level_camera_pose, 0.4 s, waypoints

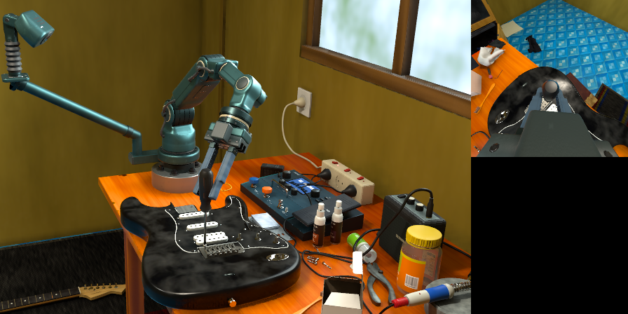R -43 465 1088, -33 77 -55, -86 0 52, 25. Camera 1359, 1 34 94, 100 -3 0
R489616522467577445414500552025

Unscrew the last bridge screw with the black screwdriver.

R489618522498577436400500502000
